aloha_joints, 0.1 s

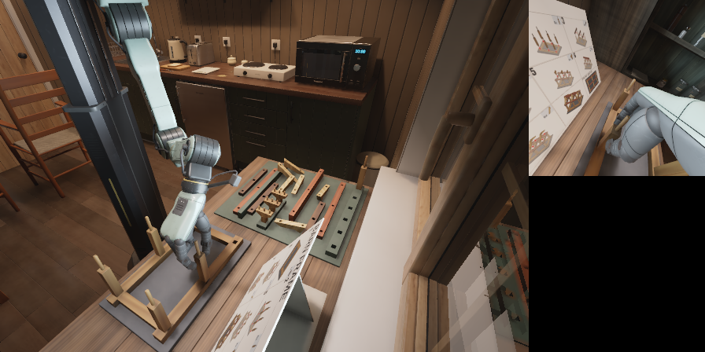R joints 56 24 92 -30 -90 62, 358 -569 77, 14 -10 -99, -53 -85 1, 16, tips 19 32 149, 20 78 150, 8 54 76, -13 45 72. Torso joints 656. Base. Camera 533 -960 594, -1 82 -57, 100 1 -2
[0.972, 0.415, 1.607, -0.527, -1.577, 1.085, 0.13, 0.019, 0.032, 0.149, 0.020, 0.078, 0.150, 0.008, 0.054, 0.076, -0.013, 0.045, 0.072, 0.656, 0.000, 0.000, 0.000]

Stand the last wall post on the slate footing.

[0.972, 0.420, 1.618, -0.527, -1.589, 1.077, 0.22, 0.019, 0.026, 0.149, 0.019, 0.087, 0.150, 0.008, 0.053, 0.081, -0.013, 0.046, 0.077, 0.656, 0.000, 0.000, 0.000]
